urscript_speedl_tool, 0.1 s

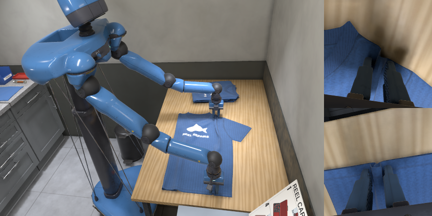R 143 1081 794, 1 100 0, -98 1 20, 22. L 262 1082 1403, 0 100 -1, 98 0 -19, 22. Base. Camera 1096, -6 57 82, 99 11 0

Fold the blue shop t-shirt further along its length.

speedl(in_tool([0.000, 0.000, 0.000, 0.00, 0.00, 0.00]), a=5) # right
rq_move(206) # right
speedl(in_tool([0.008, -0.012, -0.001, 0.00, 0.00, 0.00]), a=5) # left
rq_move(204) # left
set_base([0.000, 0.000, 0.00])
